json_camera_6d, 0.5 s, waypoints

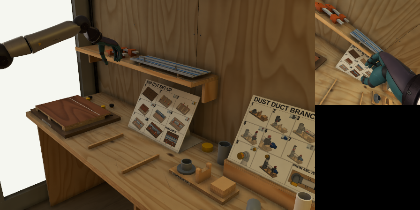R -223 -215 1514, 14 87 48, 74 -41 53, 38, tips 15 20 125, 21 73 126, 4 73 126, -12 74 122, -27 76 109. Base. Camera 811, -1 -93 -37
{"arm": {"position": [-0.223, -0.215, 1.514], "rotation": [-0.660, -0.280, 0.698, 0.739, -0.410, 0.534], "gripper": 0.038, "thumb": [0.015, 0.020, 0.125], "index": [0.021, 0.073, 0.126], "middle": [0.004, 0.073, 0.126], "ring": [-0.012, 0.074, 0.122], "little": [-0.027, 0.076, 0.109]}, "base": [0.000, 0.000, 0.000]}

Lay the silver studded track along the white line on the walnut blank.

{"arm": {"position": [-0.223, -0.215, 1.514], "rotation": [-0.660, -0.280, 0.697, 0.739, -0.409, 0.535], "gripper": 0.038, "thumb": [0.015, 0.020, 0.125], "index": [0.021, 0.073, 0.126], "middle": [0.004, 0.073, 0.126], "ring": [-0.012, 0.074, 0.122], "little": [-0.027, 0.076, 0.109]}, "base": [0.138, -0.044, 0.000]}
